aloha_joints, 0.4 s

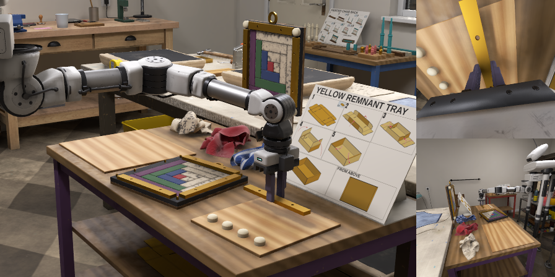R joints -20 92 99 71 86 83 17, 845 -162 57, 1 1 -100, 93 38 1, 23. Torso joints 639. Base. Camera 297 -1573 642, 25 93 -28, 97 -25 0
[-0.349, 1.607, 1.725, 1.244, 1.500, 1.440, 0.293, 0.21, 0.639, 0.000, 0.000, 0.000]

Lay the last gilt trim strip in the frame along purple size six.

[-0.616, 1.655, 1.695, 1.549, 1.484, 1.445, 0.500, 0.00, 0.638, 0.000, 0.000, 0.000]
